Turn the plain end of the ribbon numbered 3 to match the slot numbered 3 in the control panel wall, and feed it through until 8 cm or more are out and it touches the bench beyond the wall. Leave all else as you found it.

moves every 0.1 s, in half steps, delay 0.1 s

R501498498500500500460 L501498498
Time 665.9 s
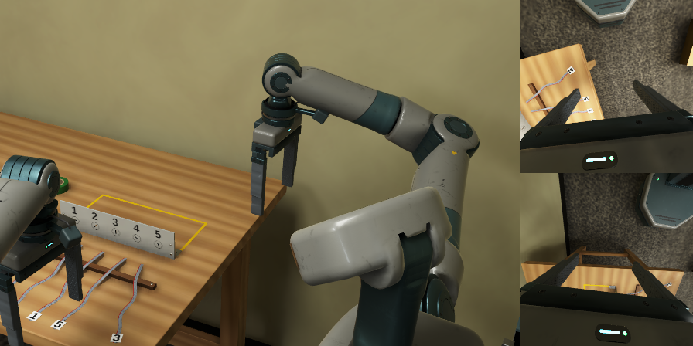C528 R515675550500600500455500411128e595633537 L421692468500600500455500411128e416634383

R495500497500494500460
R483504496500486500460e485496504
R470508494500476500460e473496508 L501498496
R457512492500466500460e462492510
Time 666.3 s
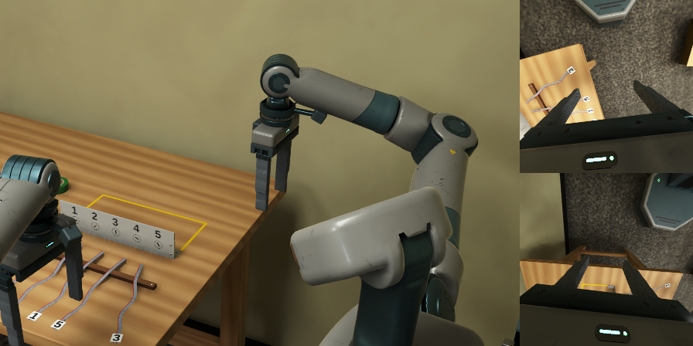C528 R513675549500600500461500408050e593632537 L421692468500600500455500411128e417634383

R450516492500458500476
R445518491502454501500
R441518491502452501500
R441518491502452501500
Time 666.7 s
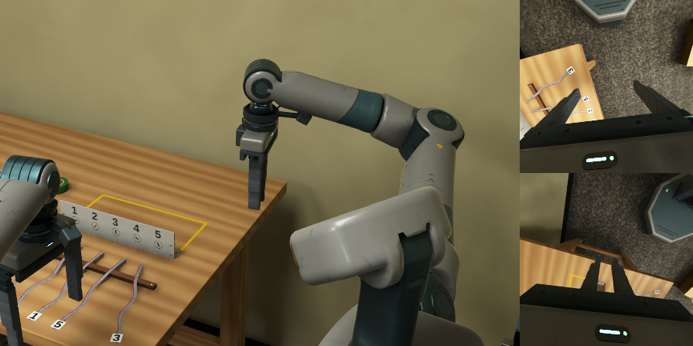C528 R504679549500600500484500401026e586630539 L421692468500600500455500411128e417634383

R441518491500450500500
R441520491499450502500
R441520491499450502500
R441518491501452503500
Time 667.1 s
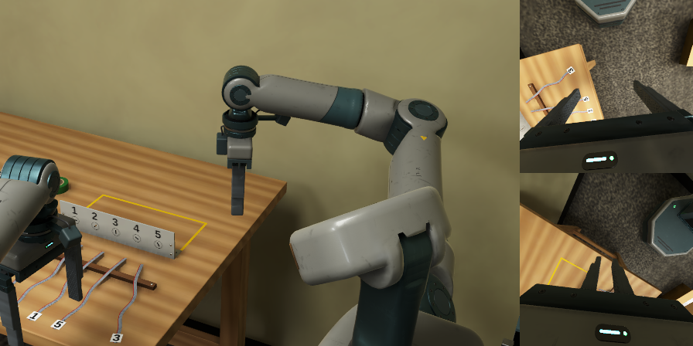C528 R494682547501600500512499401026e578626539 L421692468500600500455500411128e417634383

R441518491501452503500e444478500
R441518491502452501500
R441518491502452501500
R441520491502452501500
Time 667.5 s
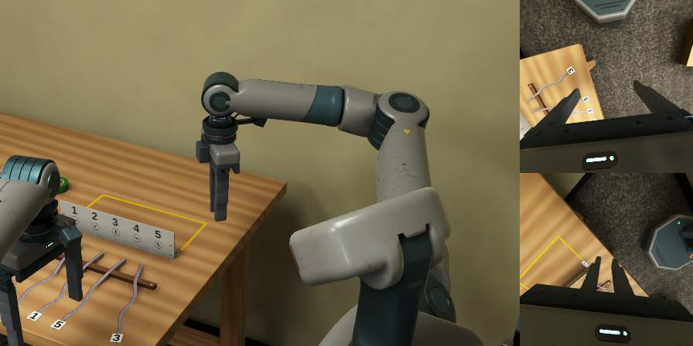C528 R484685546500600500539500408026e569623539 L421692467500600500455500411128e417634383

R441518491500450500500
R442520492500450500500
R442518492499450502500
R442518492501452503500
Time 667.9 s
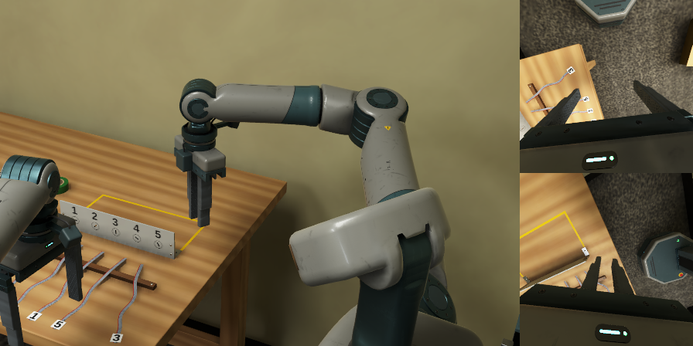C528 R475689545501600500563499422026e559622539 L421692468500600500455500411128e417634383

R445520491501452503500e442496496
R447522492502452501500
R450522492502452501500
R451524493502452501500
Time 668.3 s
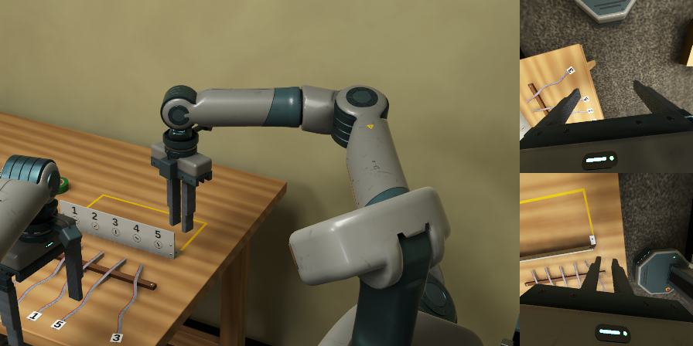C528 R466693545500600500581499442026e551622539 L421692467500600500455500411128e417634383

R442532492501454503500
R429548490500456500500
R422564490500458500500
R423570488500460500500e414528487
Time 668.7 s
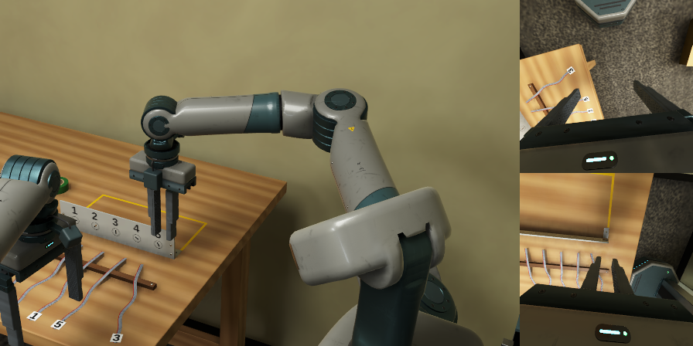C528 R455700543501600500593499464026e540624538 L421692468500600500455500411128e417634383

R438564491502466501500
R454550492501474503500
R470534494501482503500
R483518496
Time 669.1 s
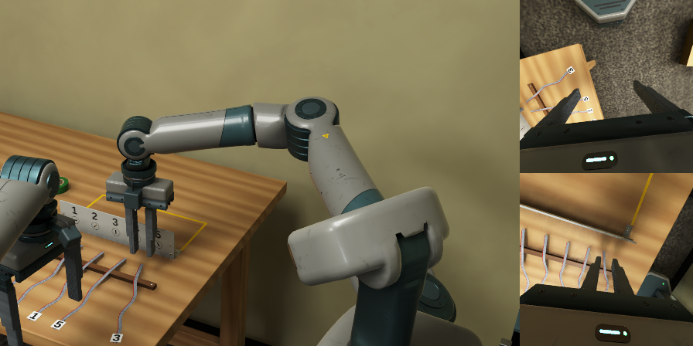C528 R446709543500600500598500480026e530628536 L421692468500600500455500411128e417634383

hold
hold
hold
hold
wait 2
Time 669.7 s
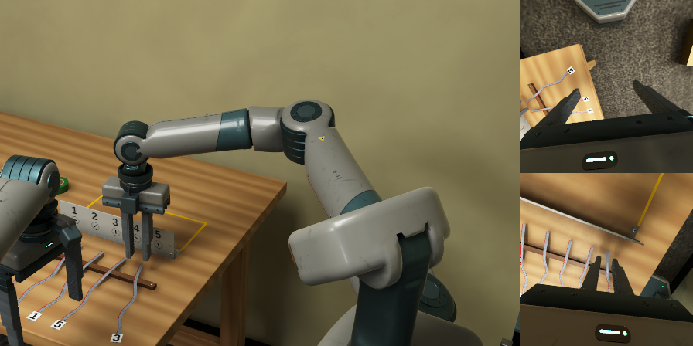C528 R445711542500600500598500482026e530629536 L421692468500600500455500411128e417634383

R501496496
R501494496
hold
hold
R502496497
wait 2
R502504497500494500500
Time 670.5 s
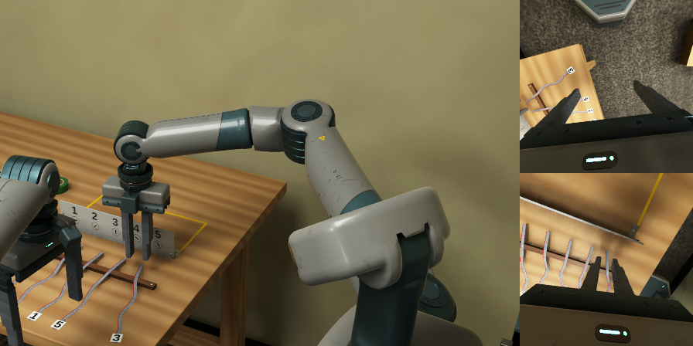C528 R445710542500600500598500482026e530629536 L421692468500600500455500411128e417634383

R503514495500488500500
R503522495501480498500
R503528495503478499500
R503530495503480499500
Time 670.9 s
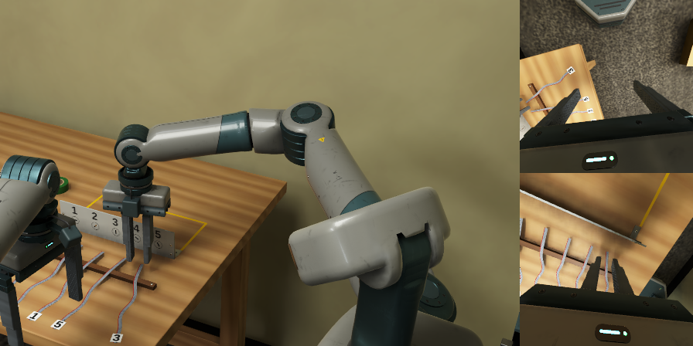C528 R446713542500600500600500491026e530630536 L421692468500600500455500411128e417634383

R503530495500486500500
R502526497
R502522497e491508499
Re494504498
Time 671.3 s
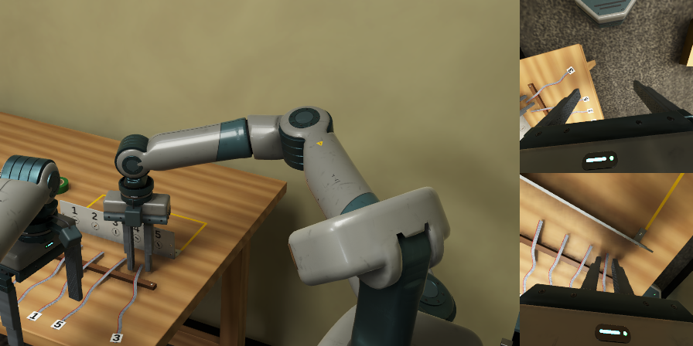C528 R446718542500600500600500497026e529633537 L421692468500600500455500411128e417634383

hold
hold
hold
R501498498500500500480
hold
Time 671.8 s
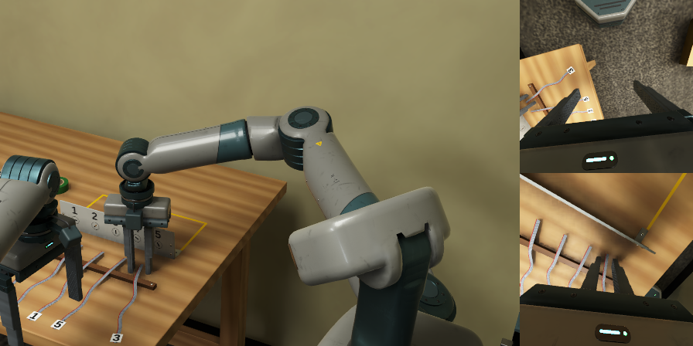C528 R446719542500600500600500497025e529633537 L421692467500600500455500411128e417634383

hold
hold
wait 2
R499482497
R501462496
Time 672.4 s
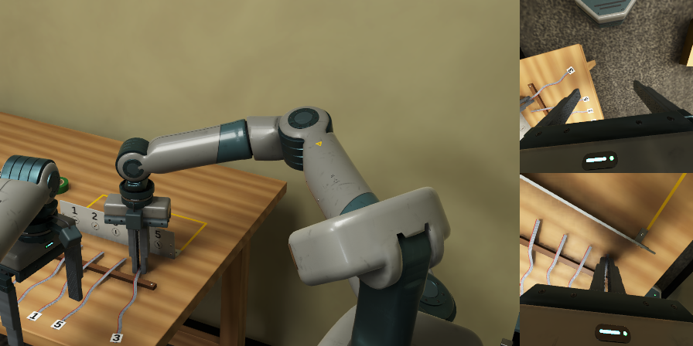C528 R446719542500600500600500497007e529633537 L421692468500600500455500411128e417634383

R500438490502502501500
R501422484502504501500
R500404476500508500500e498456489
R498390467500510500500e496448485
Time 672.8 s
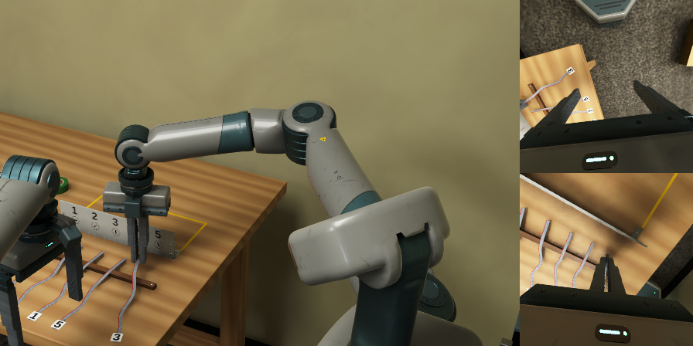C528 R446708540500600500600500495007e531628536 L421692468500600500455500411128e417634383

R497378459501512498500e492442480
R495374451501512498500e490444479
R497376442500514500500e490440476
R497380430500516500500e487440474
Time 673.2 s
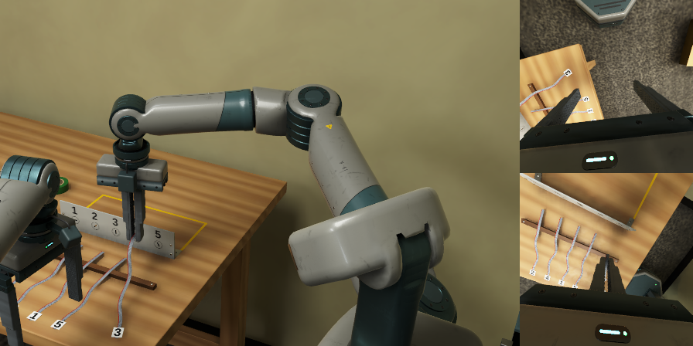C528 R445689533500600501599500488007e531618533 L421692467500600500455500411128e417634383

R497388420500516500500e486440471
R496394412500516500500e481440467
R494406413498516499500
R497418420498514499500
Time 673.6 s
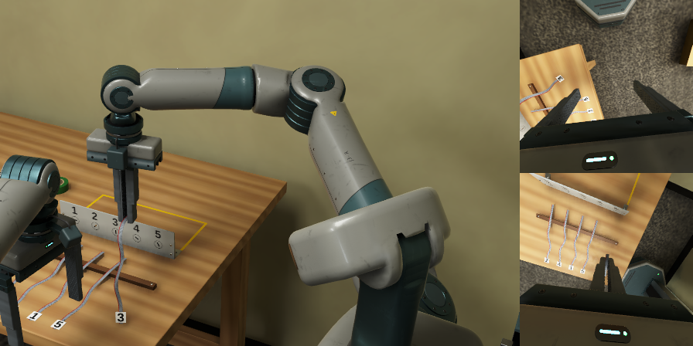C528 R444671520499600501598501479007e529608528 L421692467500600500455500411128e417634383

R498436436498510499500
R500450451500508500500
R500468468
hold
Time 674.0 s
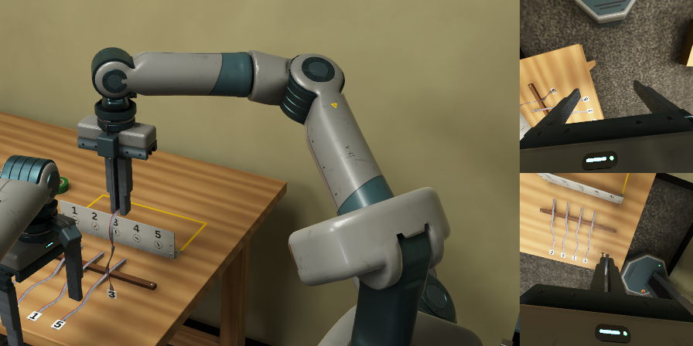C528 R444663511500600501597501474007e528603525 L421692468500600500455500411128e417634383

hold
hold
hold
R489498512498502499500
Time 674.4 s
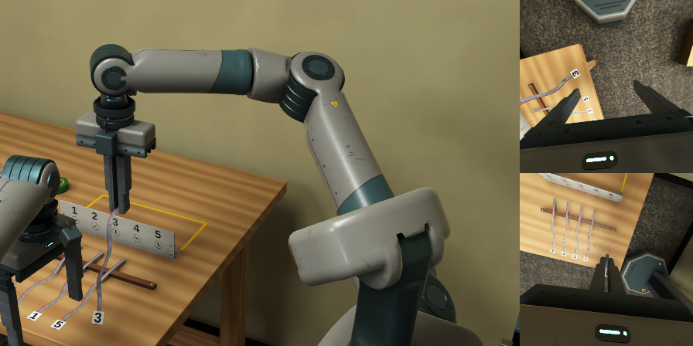C528 R444662511500600500596500474007e528602525 L421692468500600500455500411128e417634383

R476498532498504499500
R460498555500508500500e458510488
R448498568500508500500e447512482
R442498577500510500500e437516478
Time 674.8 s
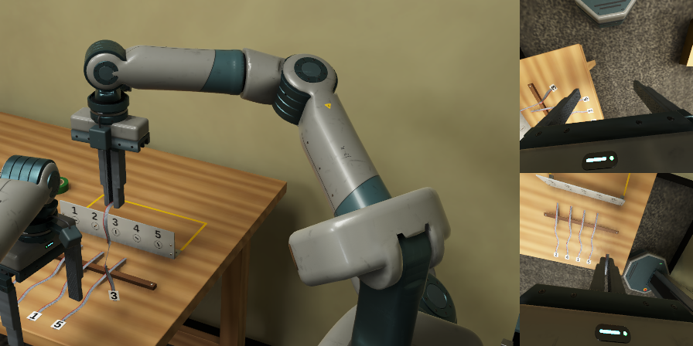C528 R438662518500600499596499470007e523604524 L421692468500600500455500411128e417634383

R441498581502510501500e431518477
R443504582502510501500
R447512580503510499500
R460528572502508501500
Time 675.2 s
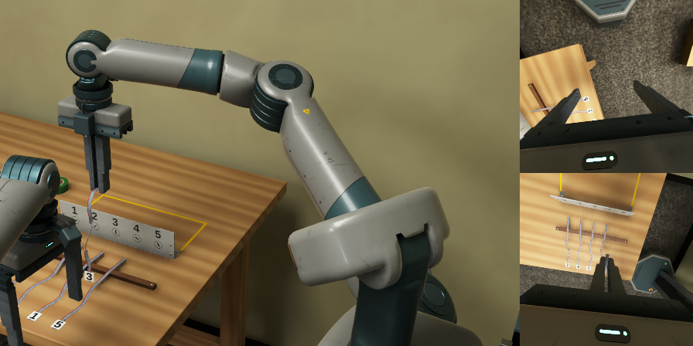C528 R429663531501600499594499465007e512607520 L421692468500600500455500411128e417634383

R475544561
R497556554
R513560555
R525558566e505536521
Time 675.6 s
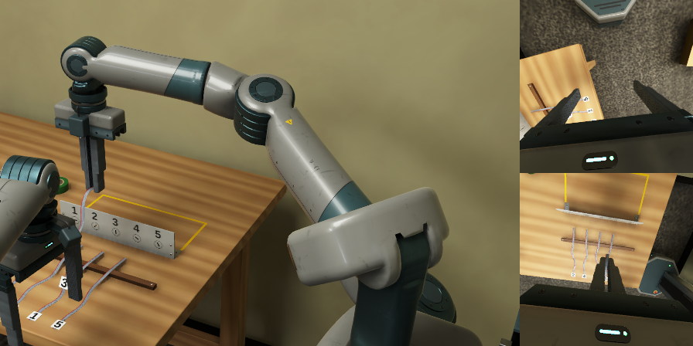C528 R426671541500600499593499463007e509613521 L421692468500600500455500411128e417634383

R533556579
R538554589
R538554592
R537556587
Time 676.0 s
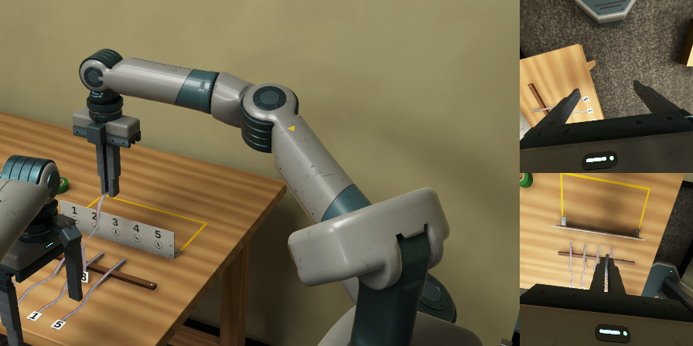C528 R431680555500600499593500463007e511619525 L421692467500600500455500411128e417634383

R534556577503498499500
R529556564503496499500
R522556552503494499500e488538506
R518558544502492501500e487538505
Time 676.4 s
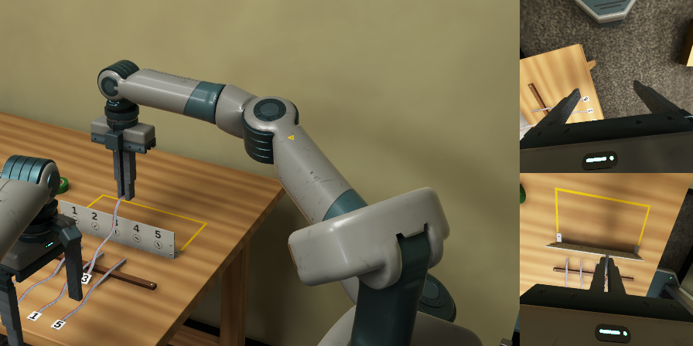C528 R436690567500600499594499465007e512626528 L421692468500600500455500411128e417634383

R517560536500492500500
R516554530500492500500
R513546524
R507528515
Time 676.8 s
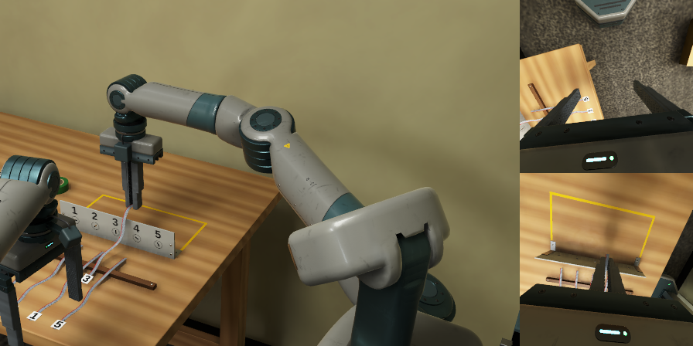C528 R438699573501600499595499469007e511632529 L421692468500600500455500411128e417634383

R504514505502498501500
hold
hold
hold
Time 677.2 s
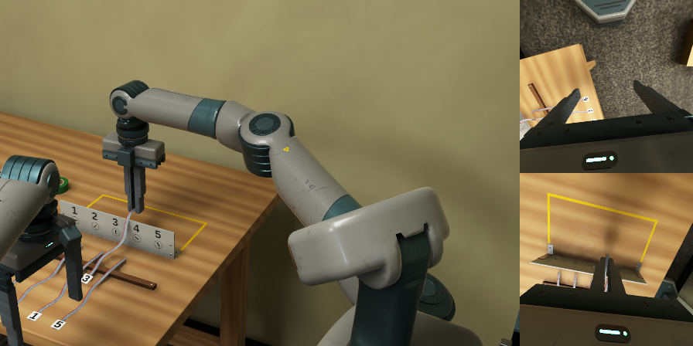C528 R439702574500600499595500470007e511633529 L421692467500600500455500411128e417634383

R502498497500500500517
hold
hold
hold
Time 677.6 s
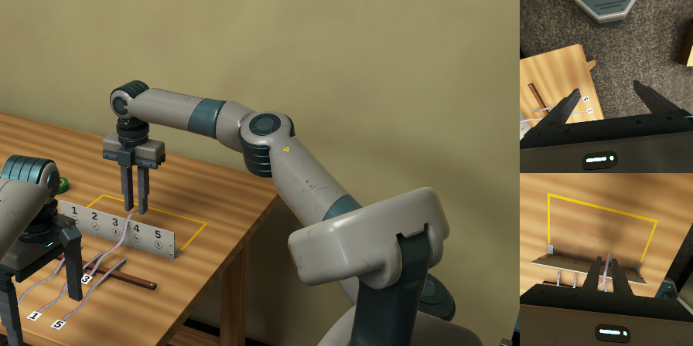C528 R439702574500600499595500470024e511633529 L421692468500600500455500411128e417634383

hold
hold
hold
hold
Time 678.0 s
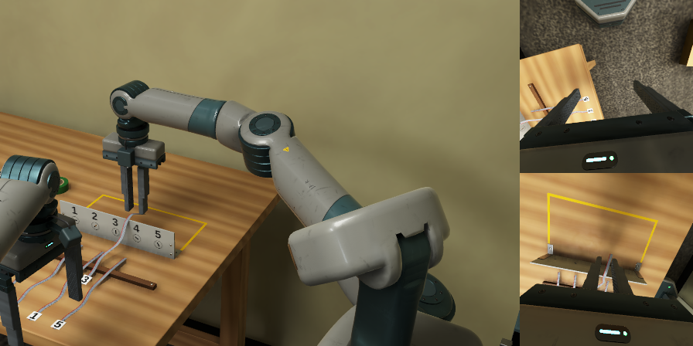C528 R439702574500600499595500470024e511633529 L421692468500600500455500411128e417634383

hold
hold
hold
hold
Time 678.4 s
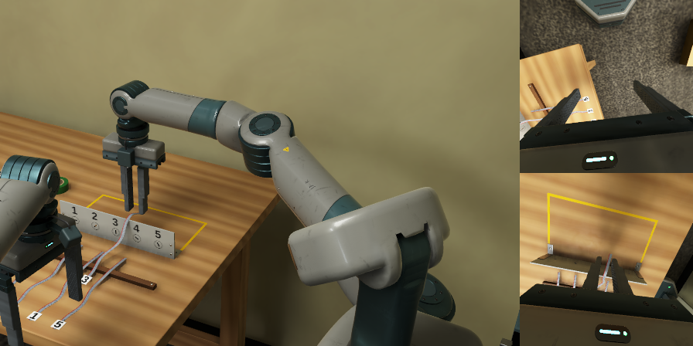C528 R439702574500600499595500470024e511633529 L421692468500600500455500411128e417634383

hold
hold
R502496494
hold
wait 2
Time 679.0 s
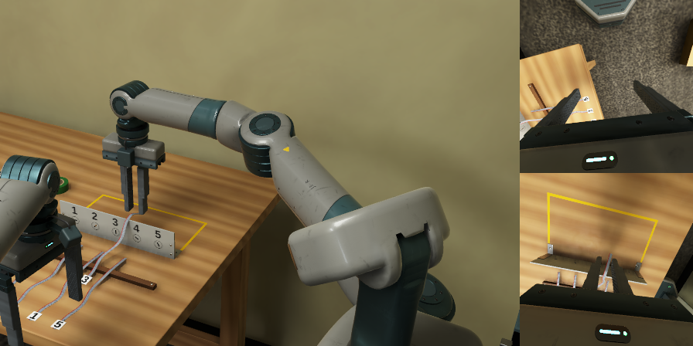C528 R439702574500600499595500470024e511633529 L421692468500600500455500411128e417634383

R503498495502504504495
R505498493504508512500
R506498492505512521500
R507498490505516528500
